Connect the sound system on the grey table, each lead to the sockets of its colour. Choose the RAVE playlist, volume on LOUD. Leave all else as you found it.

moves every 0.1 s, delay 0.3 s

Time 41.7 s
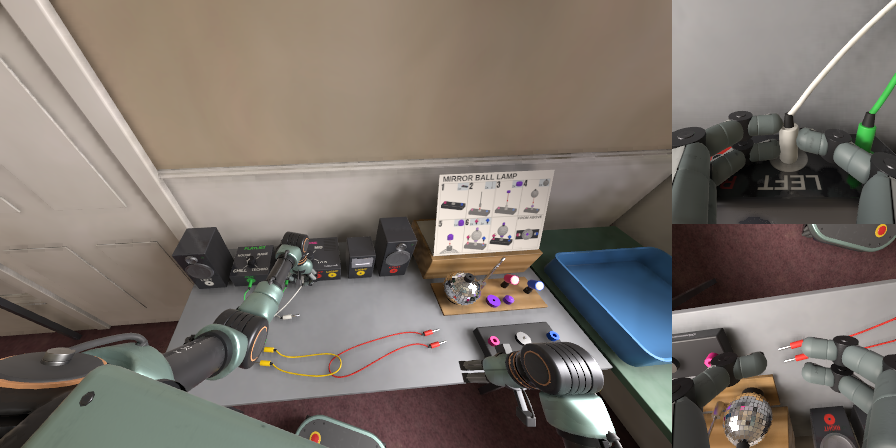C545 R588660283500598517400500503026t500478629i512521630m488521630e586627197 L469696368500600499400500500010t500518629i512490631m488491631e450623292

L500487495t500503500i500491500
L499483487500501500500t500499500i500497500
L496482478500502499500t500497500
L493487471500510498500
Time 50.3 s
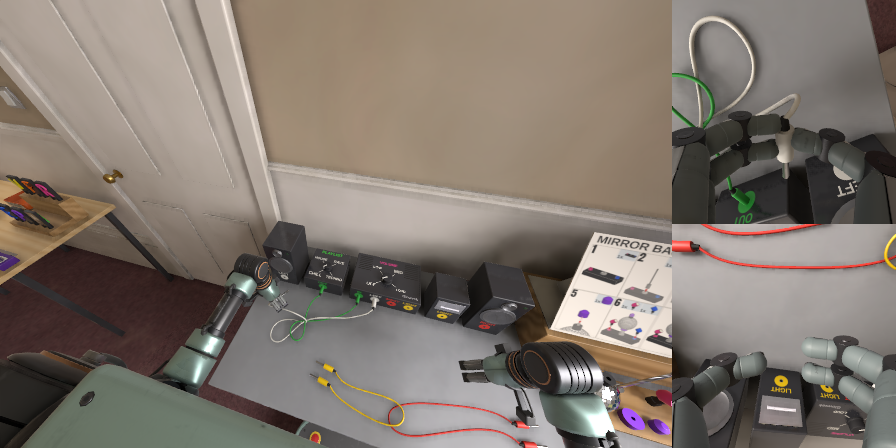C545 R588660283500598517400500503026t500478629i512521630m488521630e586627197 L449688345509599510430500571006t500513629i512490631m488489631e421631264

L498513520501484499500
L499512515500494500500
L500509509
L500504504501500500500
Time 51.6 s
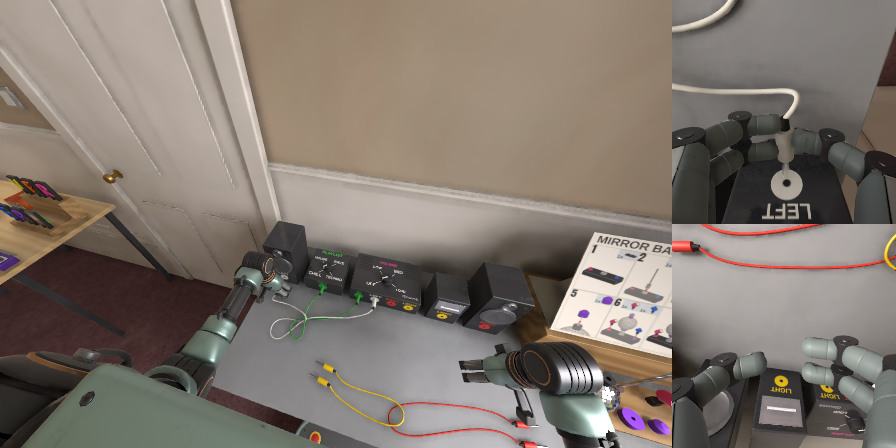C545 R588660283500598517400500503026t500478629i512521630m488521630e586627197 L447696358505599515406500534006t500513629i512490631m488489631e427630272

L501499505
L501499505
L501498505500500500500
L501499503
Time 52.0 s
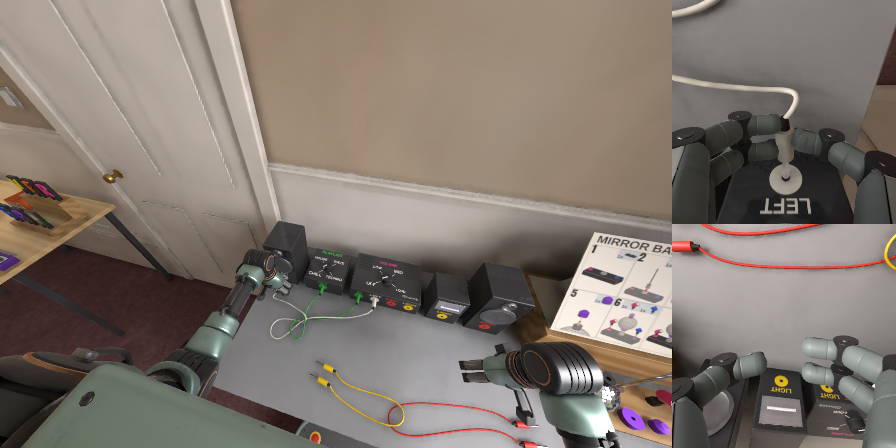C545 R588660283500598517400500503026t500478629i512521630m488521630e586627197 L447696361505599515406500534006t500513629i512490631m488489631e428630274

hold
L500499500
hold
hold
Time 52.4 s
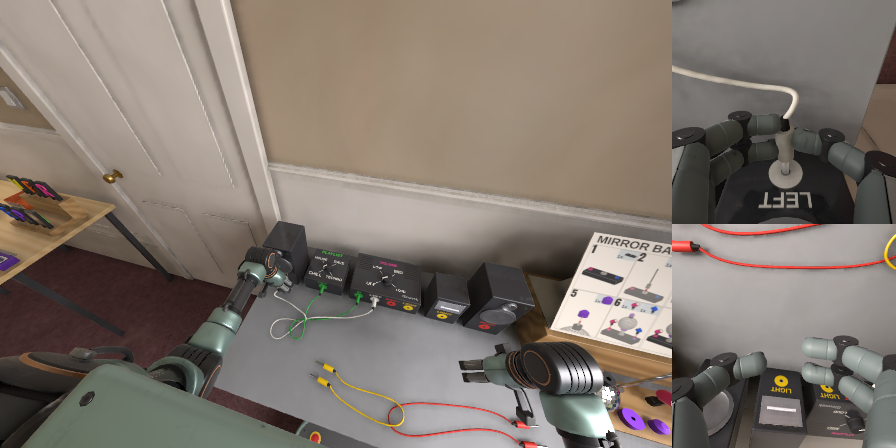C545 R588660283500598517400500503026t500478629i512521630m488521630e586627197 L448696363505599515406500534006t500513629i512490631m488489631e429629277

L501499504
L503499509
L504498513
L504497515
L504496516
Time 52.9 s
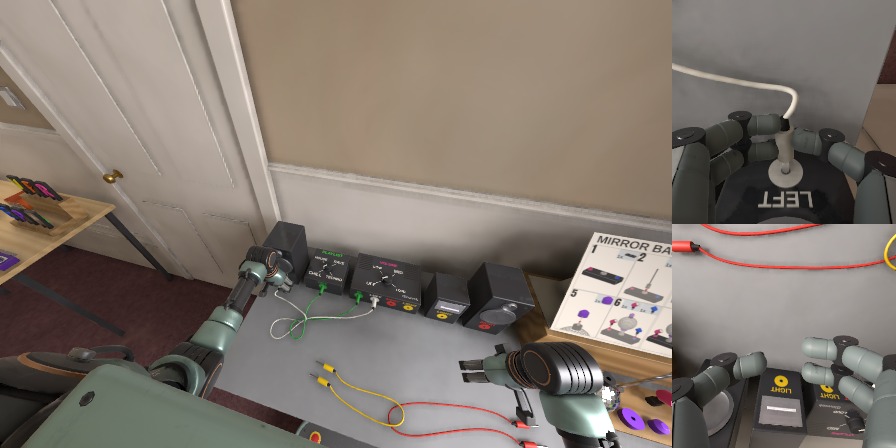C545 R588660283500598517400500503026t500478629i512521630m488521630e586627197 L448696363505599515406500534006t500513629i512490631m488489631e429629277

L505495519
L505495519
L505494519
L505494520
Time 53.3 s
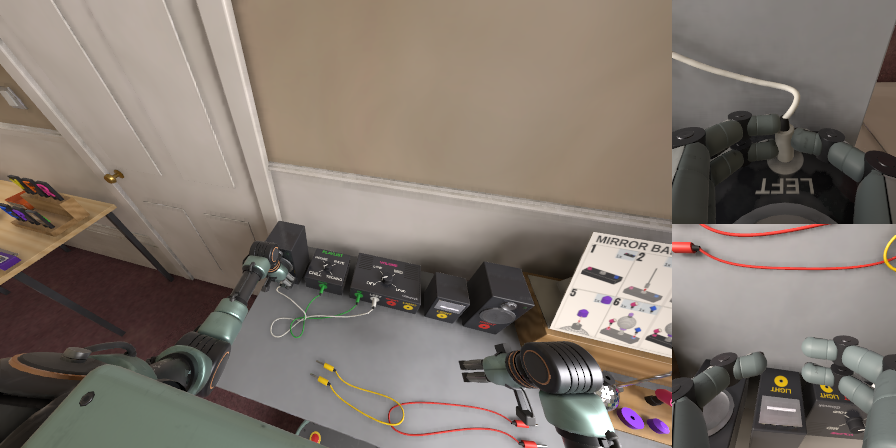C544 R589660283500598518400500503026t500478629i512521630m488521630e586627198 L450696369505599514406500534006t500513629i512490631m488489631e432628283

L505494519
L504496514
L502497509
L501498504
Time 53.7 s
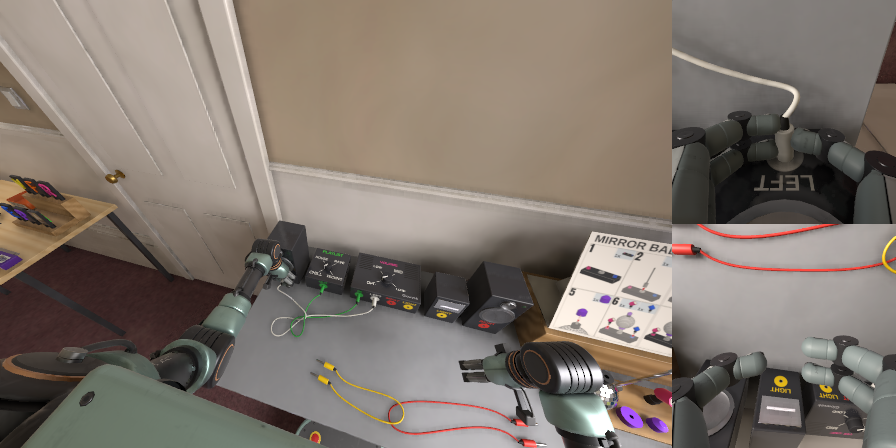C544 R589660284501598518400500503026t500478629i512521630m488521630e586628200 L450696371505599513406500534006t500513629i512490631m488489631e434627287

L500499500
L500499499
L501499499
L501499499
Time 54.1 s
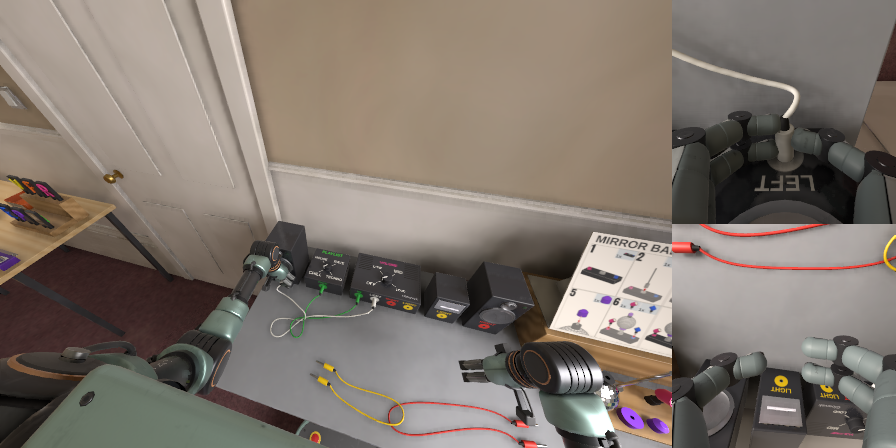C544 R589660283500598517400500503026t500478629i512521630m488521630e586627198 L449696369505599515406500534006t500513629i512490630m488489631e433627283

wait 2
R506504494500510501500 L501499500t500483489i500514491m500515491
R512510488501521502500 L501499501t500493495i500504496m500505496
R519517482501530502500 L501499502t500505501i500493499m500494499
R524520478502536503500 Lt500509501i500489500m500490500
